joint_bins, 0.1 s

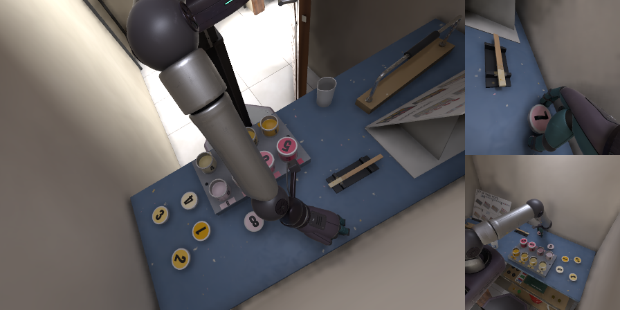R joints 16 89 15 55 44 25 -103, 685 14 17, 0 0 -100, 69 72 0, 71, tips 15 4 124, 24 91 125, 6 89 125, -11 40 66, -22 40 60. Torso joints 876. Base. Camera 733 -88 697, -47 -2 -88, 43 87 -25

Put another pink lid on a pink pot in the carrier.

128 128 128 128 128 128 128 148 128 135 128 128 124 128 128 125 128 129 128 126 128 128 127 128 128 128 128
